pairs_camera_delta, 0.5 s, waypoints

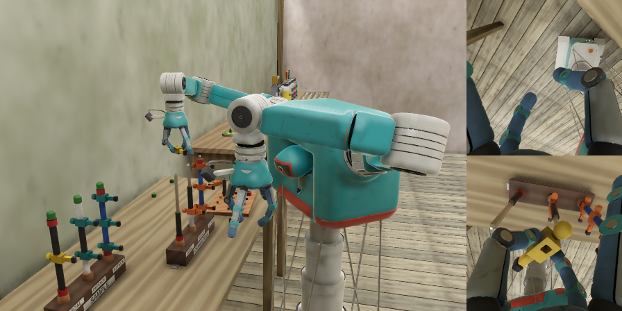R -185 -23 1411, 2 96 27, 78 -19 59, 16, tips 0 -14 123, 85 0 117, 0 15 123, -86 0 117. L 35 127 860, 2 96 28, -92 -9 38, 30, tips 0 22 123, 96 0 109, 0 -22 123, -96 0 108. Base. Camera 728, -2 -96 -28

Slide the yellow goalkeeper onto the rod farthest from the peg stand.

R: position x=+5 y=+36 z=-77 rotation rx=-0.7 ry=-34.1 rz=-9.7 grip=-15 thumb thumb_x=+0 thumb_y=+8 thumb_z=-4 index index_x=+0 index_y=+0 index_z=+0 middle middle_x=+0 middle_y=-13 middle_z=-6 ring ring_x=+0 ring_y=+0 ring_z=+0 | L: position x=+0 y=+0 z=+0 grip=+1 thumb thumb_x=+0 thumb_y=+0 thumb_z=+0 index index_x=+0 index_y=+0 index_z=+0 middle middle_x=+0 middle_y=+0 middle_z=+0 ring ring_x=+0 ring_y=+0 ring_z=+0 | base forward=+0 left=+0 turn_left=+0.0
